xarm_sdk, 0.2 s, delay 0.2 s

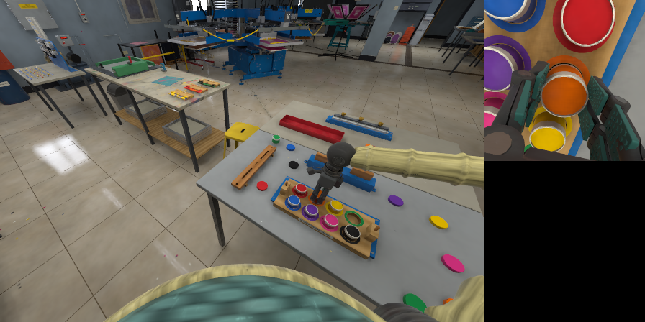R 539 -378 68, 0 0 -100, 76 -64 0, 47. Base. Head -4 43. Camera 133 -8 679, 72 -6 -69, -8 -100 0
arm.set_servo_cartesian([538.8, -378.3, 67.8, -180.0, -0.3, 49.8])
arm.set_gripper_position(358)
base.move(0.0, 0.0, 0.0)
head.move(-4.4, 43.4)

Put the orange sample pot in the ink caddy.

arm.set_servo_cartesian([538.5, -378.3, 51.5, -180.1, -0.3, 49.9])
arm.set_gripper_position(453)
base.move(0.1, 0.0, 0.0)
